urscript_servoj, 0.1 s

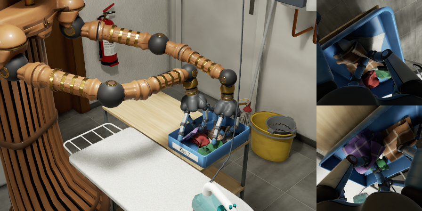R joints 4 83 -93 69 72 -83 82, 800 108 948, 20 -6 -98, 94 -27 21, 0, tips 0 -7 177, 146 0 157, 1 12 179, -146 0 157. L joints 18 80 -91 42 89 -76 -166, 922 173 902, 5 -13 -99, 98 -17 7, 0, tips 0 8 177, 139 0 161, -1 -12 178, -138 0 162. Torso joints 345. Base. Camera 1269 -1575 2124, -32 80 -52, 93 36 -2
servoj([0.0726, 1.4512, -1.6149, 1.2017, 1.2618, -1.4531, 1.4364]) # right
rq_move(255) # right
set_thumb([0.000, -0.007, 0.177]) # right
set_index([0.146, 0.000, 0.157]) # right
set_middle([0.001, 0.012, 0.179]) # right
set_ring([-0.146, 0.000, 0.157]) # right
servoj([0.3223, 1.3997, -1.5802, 0.7418, 1.5609, -1.3305, -2.9058]) # left
rq_move(255) # left
set_thumb([0.000, 0.008, 0.177]) # left
set_index([0.139, 0.000, 0.161]) # left
set_middle([-0.001, -0.012, 0.178]) # left
set_ring([-0.138, 0.000, 0.162]) # left
set_torso([0.345])
set_base([0.000, 0.000, 0.0000])

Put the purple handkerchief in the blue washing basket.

servoj([0.0737, 1.4501, -1.6150, 1.2003, 1.2587, -1.4503, 1.4345]) # right
set_thumb([0.000, -0.004, 0.175]) # right
set_middle([0.000, 0.001, 0.173]) # right
servoj([0.3265, 1.3978, -1.5801, 0.7521, 1.5529, -1.3154, -2.8995]) # left
set_thumb([0.000, 0.002, 0.174]) # left
set_index([0.140, 0.000, 0.160]) # left
set_middle([0.000, -0.002, 0.172]) # left
set_ring([-0.139, 0.000, 0.160]) # left
set_base([0.000, 0.000, -0.0003])
